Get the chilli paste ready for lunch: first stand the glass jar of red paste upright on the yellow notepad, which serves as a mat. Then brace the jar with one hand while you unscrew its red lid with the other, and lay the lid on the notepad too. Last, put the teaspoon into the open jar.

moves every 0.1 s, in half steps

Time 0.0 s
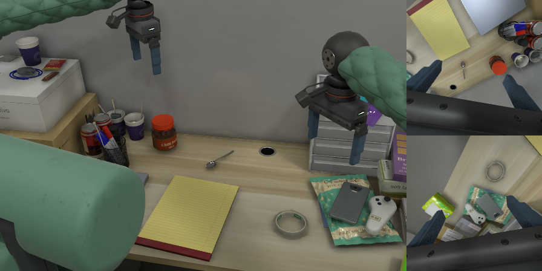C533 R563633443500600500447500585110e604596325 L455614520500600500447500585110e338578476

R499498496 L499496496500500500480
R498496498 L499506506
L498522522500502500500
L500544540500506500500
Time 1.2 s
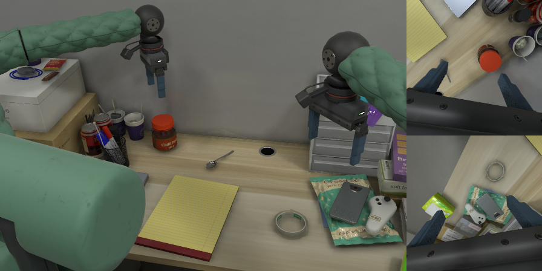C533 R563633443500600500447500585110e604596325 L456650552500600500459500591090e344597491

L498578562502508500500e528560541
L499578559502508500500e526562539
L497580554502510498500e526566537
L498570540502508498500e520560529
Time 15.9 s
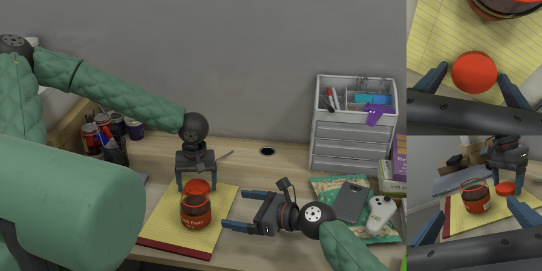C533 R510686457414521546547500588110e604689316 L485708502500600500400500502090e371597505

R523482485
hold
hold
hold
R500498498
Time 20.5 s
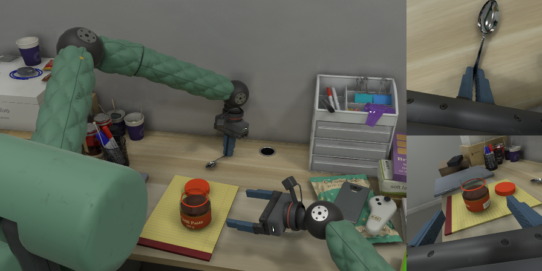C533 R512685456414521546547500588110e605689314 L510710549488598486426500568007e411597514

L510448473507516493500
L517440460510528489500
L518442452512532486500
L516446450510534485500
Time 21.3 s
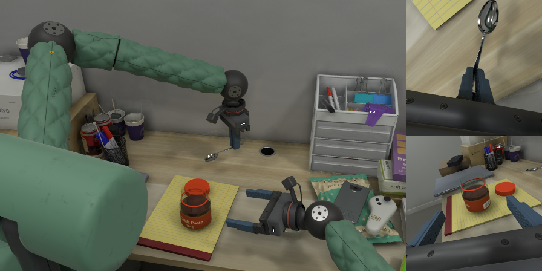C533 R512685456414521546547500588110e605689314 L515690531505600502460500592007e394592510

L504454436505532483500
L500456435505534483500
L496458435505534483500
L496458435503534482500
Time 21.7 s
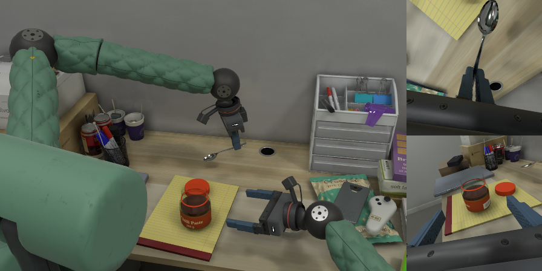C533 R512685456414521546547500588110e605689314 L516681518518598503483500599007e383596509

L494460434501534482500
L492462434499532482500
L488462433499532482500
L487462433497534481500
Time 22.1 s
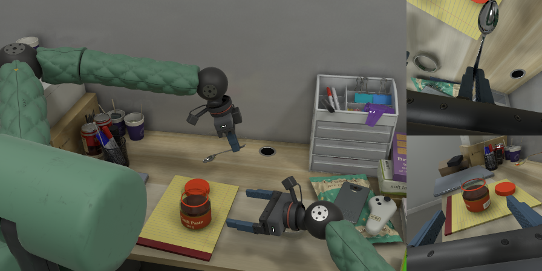C533 R512685456414521546547500588110e605689314 L514674504531595498507500600007e371606508

L484464435497534481500
L482464438495532483500
L480466438495534483500
L480466438495534483500
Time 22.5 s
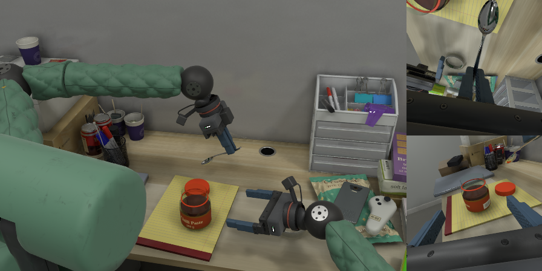C533 R512685456414521546547500588110e605689314 L510667491541590486532500595007e362619507

L477468440493532483500
L475468443490532484500
L474470445490534484500
L474470447490534484500
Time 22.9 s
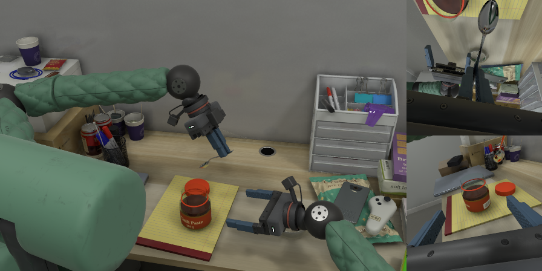C533 R512685456414521546547500588110e605689314 L505661480547583470553500585007e355633506

L472472447488534484500
L472474449486534486500
L473474453486534488500
L473476455486534488500
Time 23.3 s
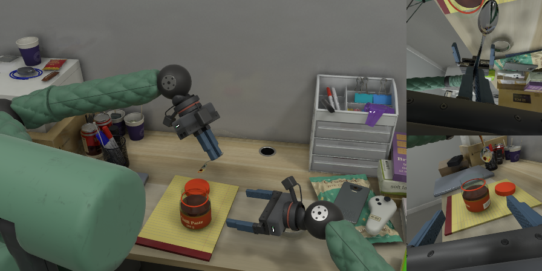C533 R512685456414521546547500588110e605689314 L500656470546575452573500569007e352642504

L471478455486534488500
L471478457485534490500
L472480461485532492500
L474484463483532491500
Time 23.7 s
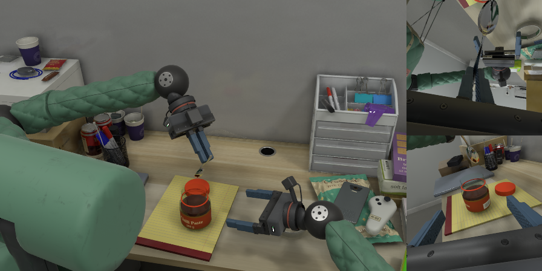C533 R512685456414521546547500588110e605689314 L494652462537565434587500549007e351646504

L473490465481534493500
L475494468483534493500
L478508476487528494500
L480518485488520496500
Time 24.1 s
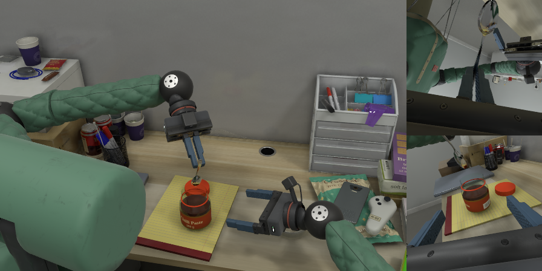C533 R512685456414521546547500588110e605689314 L489651456524555420596500528007e352644504

L487516494494512499500
hold
hold
hold
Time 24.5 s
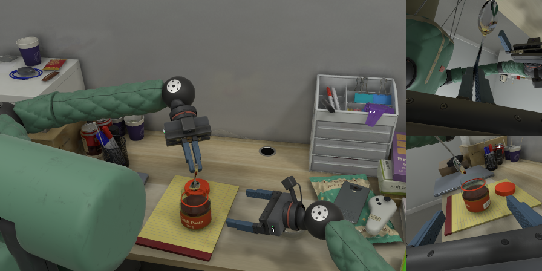C533 R512685456414521546547500588110e605689314 L487654455520553417597500523007e352644504

L497518506
L496542514e494506499
L493562521e495518495
L492574527e491518494
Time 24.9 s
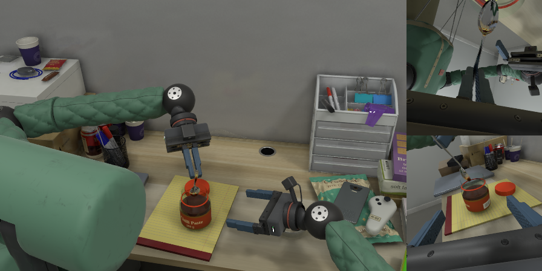C533 R512685456414521546547500588110e605689314 L487662458520552417597501523007e351648503

L491576529e493516495
L490578525e494506497
L493566521
L495548515
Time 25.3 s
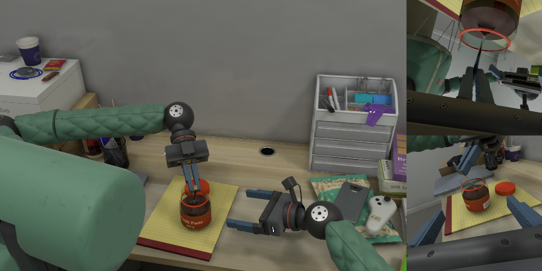C533 R512685456414521546547500588110e605689314 L485679464520552417597500523007e349653501

L496524510
L497512504500500498510
L498504500
hold
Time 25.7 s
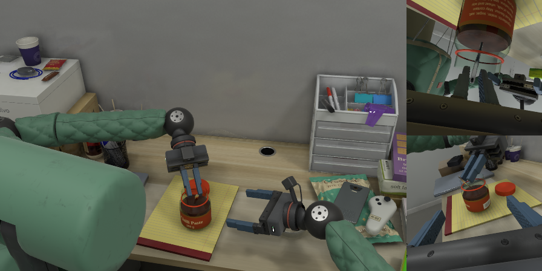C533 R512685456414521546547500588110e605689314 L485683466520552417597500523017e348654501

hold
L498496498
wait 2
L497478506
L494458513
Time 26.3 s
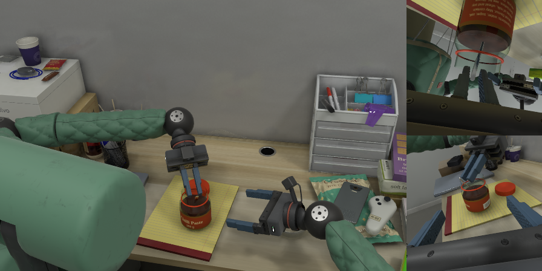C533 R512685456414521546547500588110e605689314 L485682467520552417597500523017e348654501

L493434521
L492418525502500500540
L492406525500500500540
L492404523500500500540
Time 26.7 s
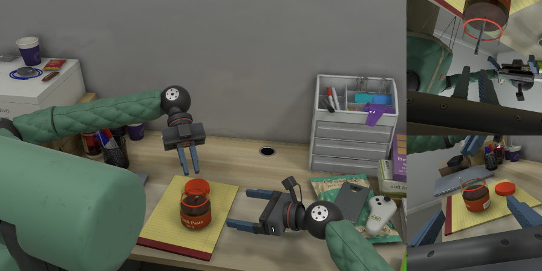C533 R512685456414521546547500588110e605689314 L483666472520553418597500524023e349655501

L493420515500500500540
L494438509500500500535
L497464504
L498486500
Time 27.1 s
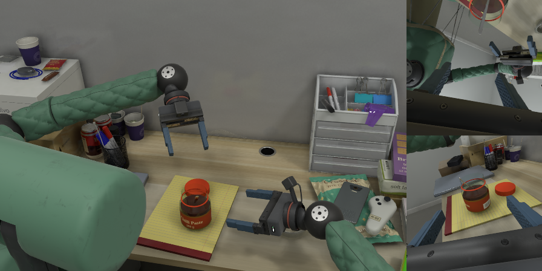C533 R512685456414521546547500588110e605689314 L483653475521553418597499524080e350652502

hold
hold
hold
hold
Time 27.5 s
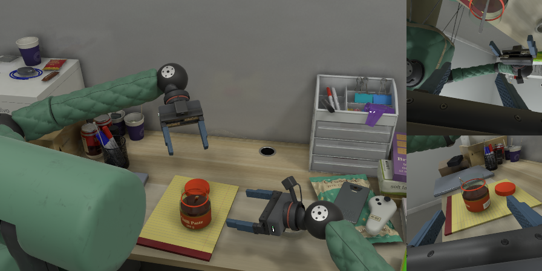C533 R512685456414521546547500588110e605689314 L482653475520553417597500524080e350652502

hold
hold
hold
hold
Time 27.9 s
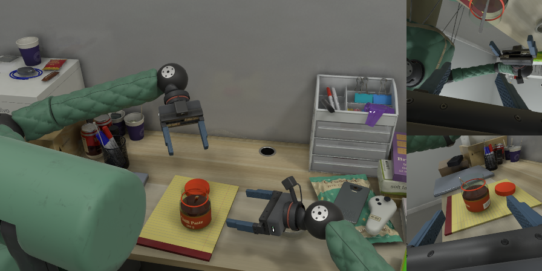C533 R512685456414521546547500588110e605689314 L483653475520553417597500524080e350652502

hold
hold
hold
hold
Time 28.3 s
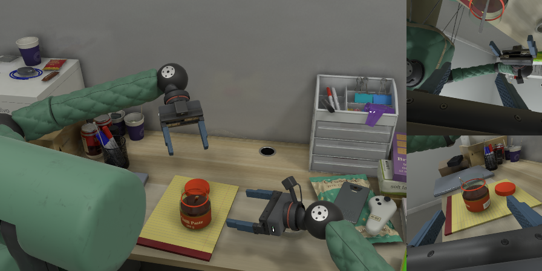C533 R512685456414521546547500588110e605689314 L483653475520553417597500524080e350652502

done
